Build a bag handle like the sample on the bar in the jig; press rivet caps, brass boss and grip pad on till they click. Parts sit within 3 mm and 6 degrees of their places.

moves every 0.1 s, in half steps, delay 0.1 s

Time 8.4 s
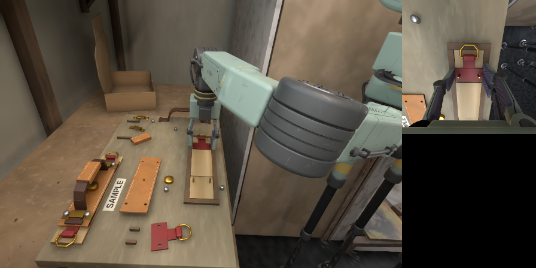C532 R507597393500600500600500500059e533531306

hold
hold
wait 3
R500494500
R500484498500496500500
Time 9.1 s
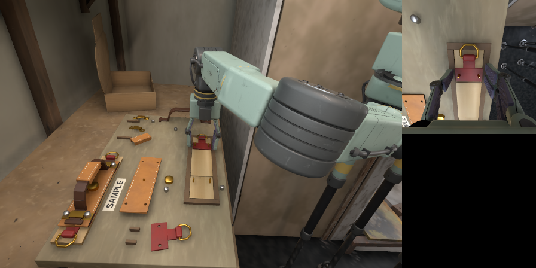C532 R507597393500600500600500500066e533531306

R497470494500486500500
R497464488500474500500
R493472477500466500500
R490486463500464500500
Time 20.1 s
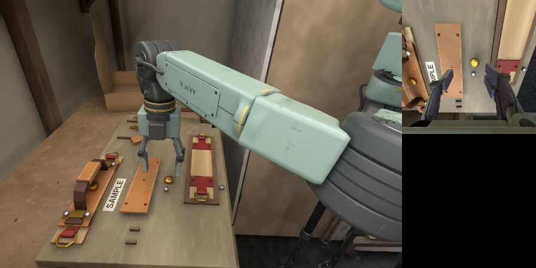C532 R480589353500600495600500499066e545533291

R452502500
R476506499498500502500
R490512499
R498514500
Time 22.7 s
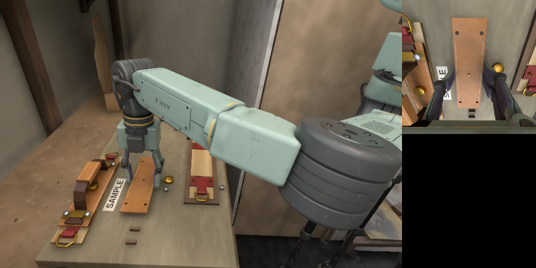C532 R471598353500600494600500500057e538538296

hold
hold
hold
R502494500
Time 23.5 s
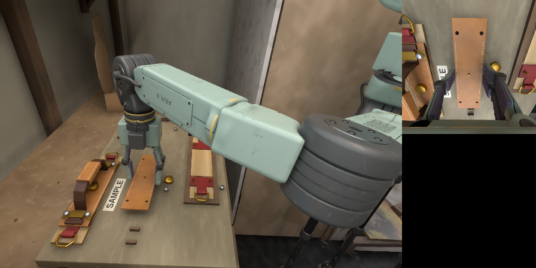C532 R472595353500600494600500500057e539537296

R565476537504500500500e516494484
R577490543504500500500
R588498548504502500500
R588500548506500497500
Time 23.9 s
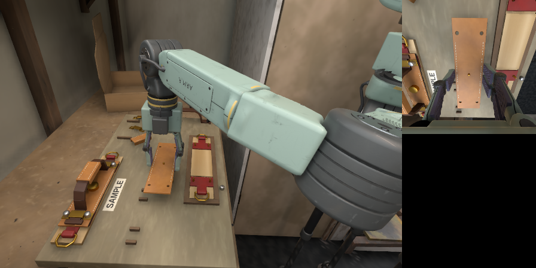C532 R485589360499600496600501500057e543534293

R582500545506500497500
R571500538
R554502530
R530504519502500498500
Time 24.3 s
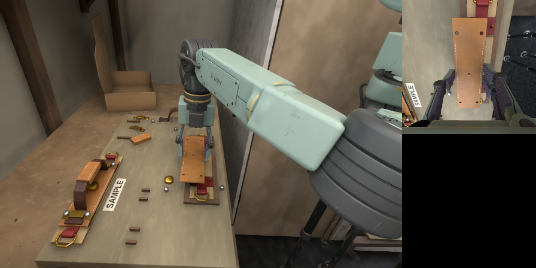C532 R503589370499600499600501499057e545533291

R515506510
R504510504502500500500
R500512500
R500508500
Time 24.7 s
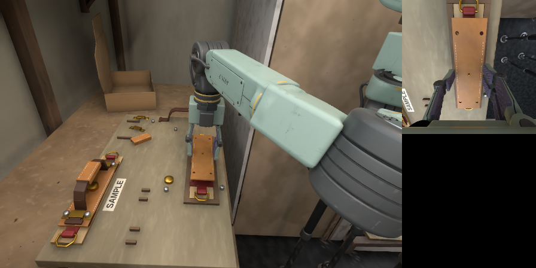C532 R507591373500600500600500499057e545533291

hold
hold
R500500500
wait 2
R500504500
R498508502500498500500
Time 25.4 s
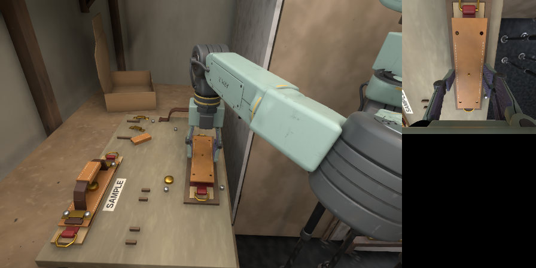C532 R507592373500600500600500499057e545534291

R498516502
R500522502
R500518500
R500510500
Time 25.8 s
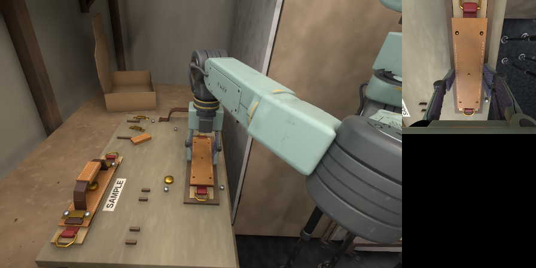C532 R507595373500600500600500500057e544535291

hold
hold
hold
R500502500500500500510
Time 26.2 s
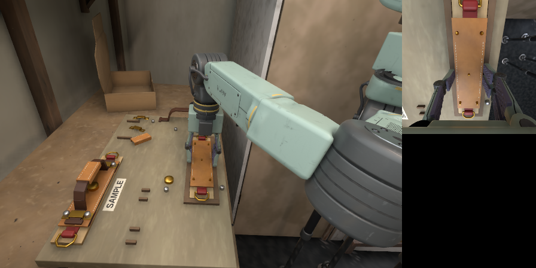C532 R507597373500600500600500500057e544536291

R500502500500500500509
hold
hold
hold
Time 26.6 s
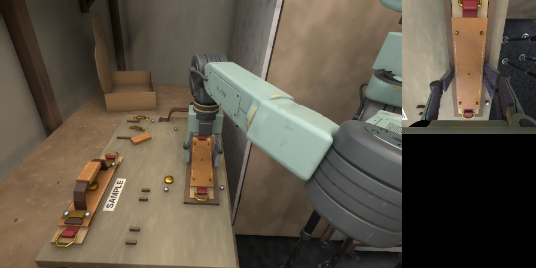C532 R507597373500600500600500500066e544536291

hold
R500494498
R498486498500502500467
R491472493500506500500
R482460484500512500500
R464464468500518500500
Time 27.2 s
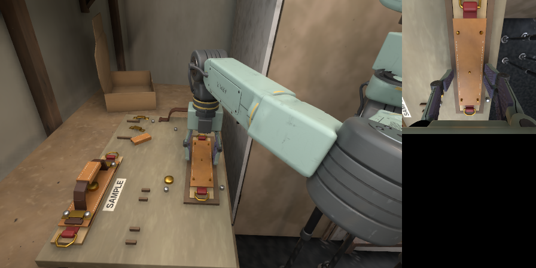C532 R506594373500600500600500498062e545535291

R449474458500522500500
R438486447500524500500
R435496445498526500500
R444500452498524500500
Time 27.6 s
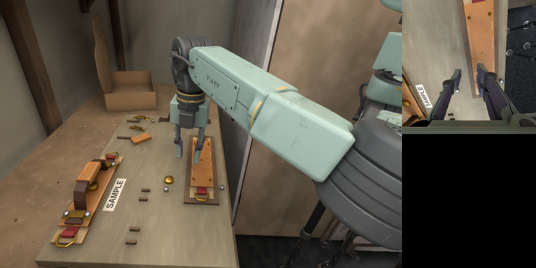C532 R496587364500600501598500482033e547535289

R458502465500520500500
R475512479500514502500
R489520491
R496520496498502500500
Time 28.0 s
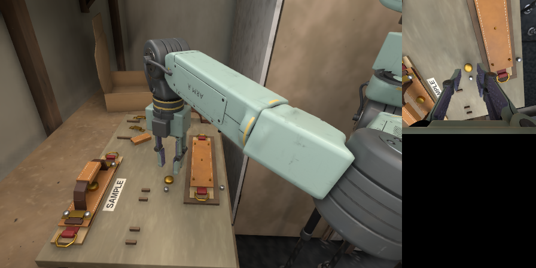C532 R487588356500600501595500468033e546538288

R500516500
R500510502
hold
R500500500
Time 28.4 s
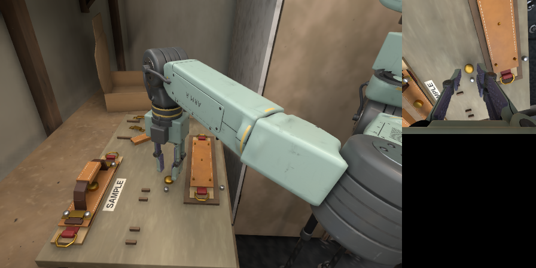C532 R486592355500600500594500467033e546539288

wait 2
R500504500
R502510500
R502522500
R500530498
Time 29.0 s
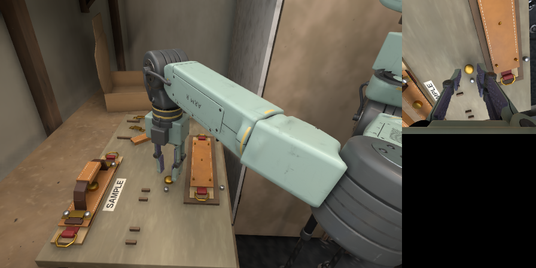C532 R486593355500600500594500467033e546539288

R498526498
R500514500
hold
hold
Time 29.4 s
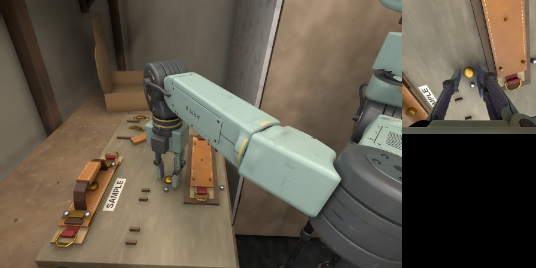C532 R486598355500600500594500467033e546542288

R498500500500500500467
hold
R500500500
hold
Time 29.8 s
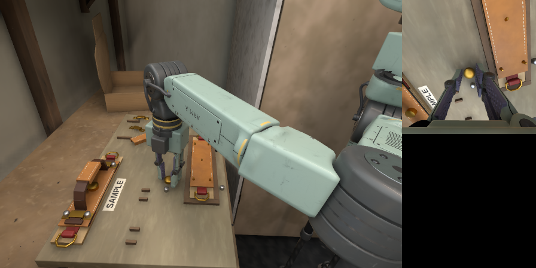C532 R486598355500600500594500467024e546542288

hold
hold
hold
hold
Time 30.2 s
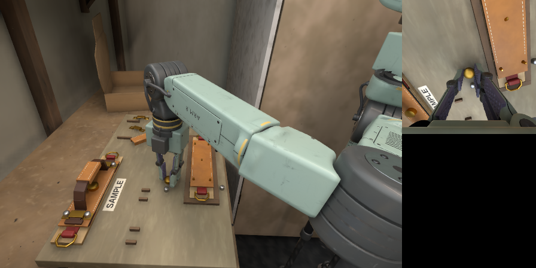C532 R486598355500600500594500467022e546542288

hold
hold
R500496500
R502488502
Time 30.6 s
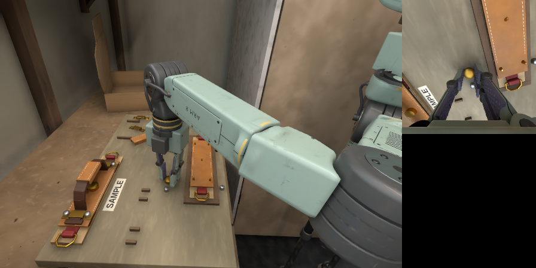C532 R486598355500600500594500467022e546542288

R509470507500508500500
R518456516500518500500
R536450530500524500500
R551454542500528500500
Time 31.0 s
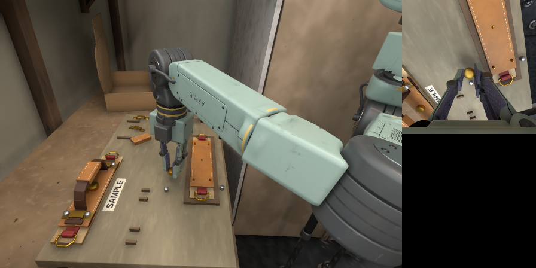C532 R489591358500600500591500458022e546539288

R560468551500530500500
R565484555500532498500
R556494548500530498500
R542500535502528498500
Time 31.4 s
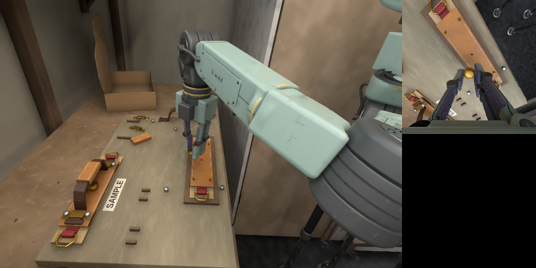C532 R502585369499600499579500439022e545535290

R527504523502520500500
R511508511500510500500
R502510504
R500512502
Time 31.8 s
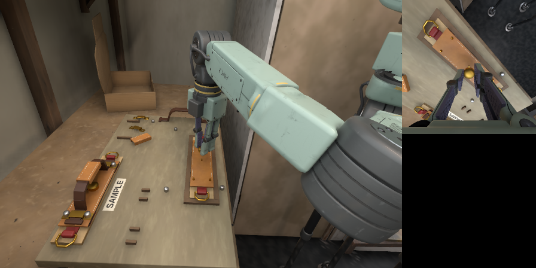C532 R507586373500600500571500429022e544536291

R500508500
hold
hold
R500500500
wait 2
R500504500
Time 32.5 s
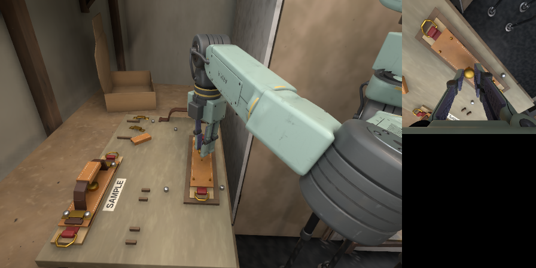C532 R507587373500600500571500429022e544537291

R500508500
R502514502
R502520500500502500500
R500524500
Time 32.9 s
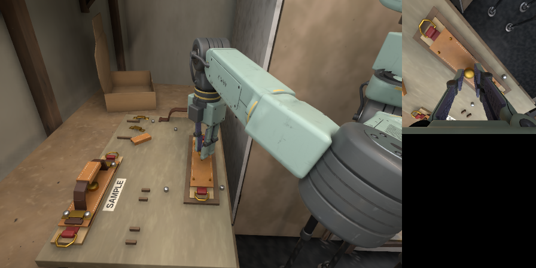C532 R508589373500600500571500429022e544537291

R498522500
R500516500
R500510500
hold
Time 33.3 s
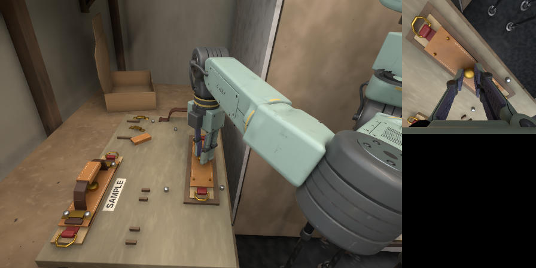C532 R507594373500600500570500429022e543540291

hold
R500500500500500500510
hold
hold
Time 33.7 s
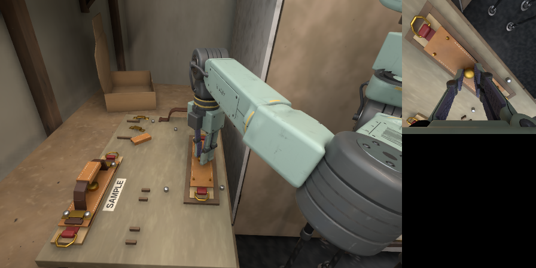C532 R507594373500600500570500429024e543540291

hold
hold
R500494500
R500488500
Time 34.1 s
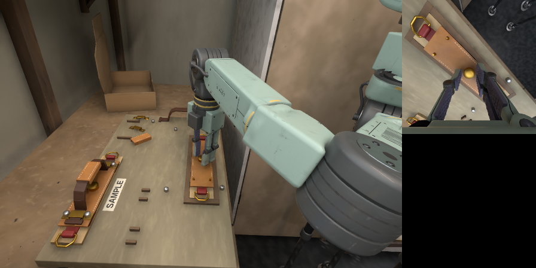C532 R507594373500600500570500429032e543540291

R500486500
R500488500
hold
R500498500
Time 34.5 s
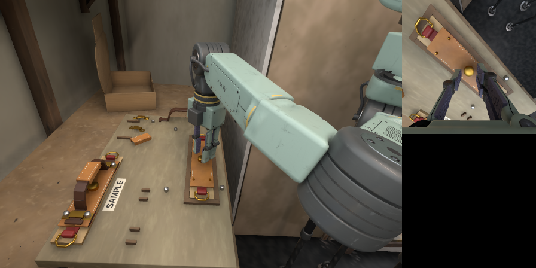C532 R507591373500600500570500429032e544539291

R500500500500500500481
hold
hold
hold
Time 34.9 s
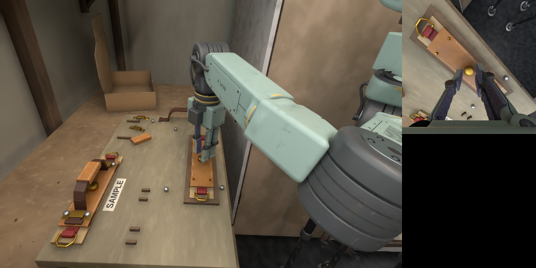C532 R507591373500600500570500429023e544538291

hold
hold
hold
R500506500
R500512500
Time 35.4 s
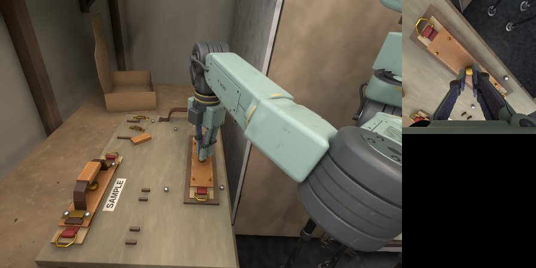C532 R507591373500600500570500429013e544538291

R500520500
R500526500
R500532500
R500534500
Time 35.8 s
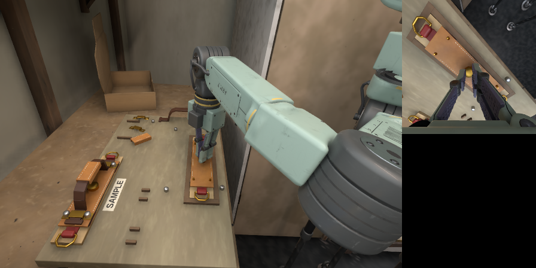C532 R507593373499600500570501429013e543539291

R500536500
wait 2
R500528500
R500520500
R500496502
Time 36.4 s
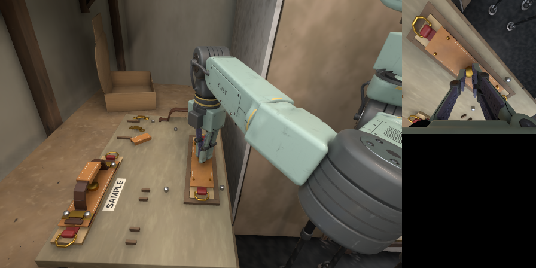C532 R507593373499600500570500429013e543539291

R499468506502504498520
R495440525502514500500
R489432546500522500500
R482454573498528500500
